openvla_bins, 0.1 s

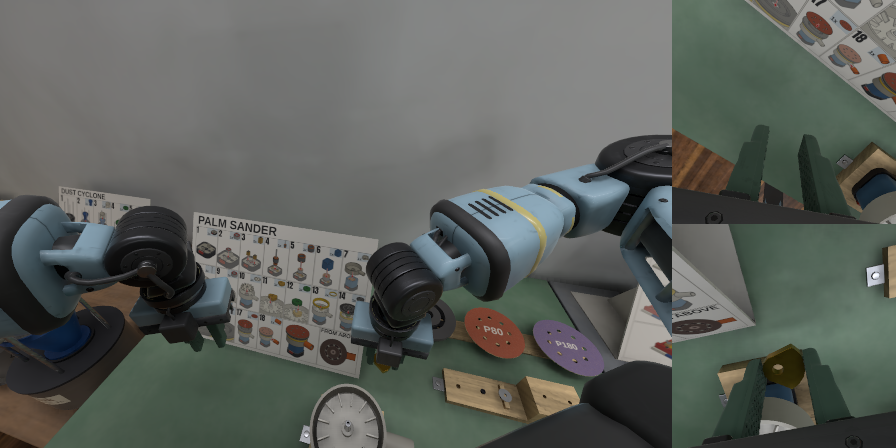R 82 235 414, 1 80 60, 98 12 -18, 31. L -209 192 392, 0 81 59, 98 -10 14, 26. Base. Head -16 36. Camera 566, 0 -80 -59

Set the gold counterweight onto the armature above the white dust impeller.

119 126 110 129 123 124 43 128 128 128 128 128 128 60 128 128 128 128 128
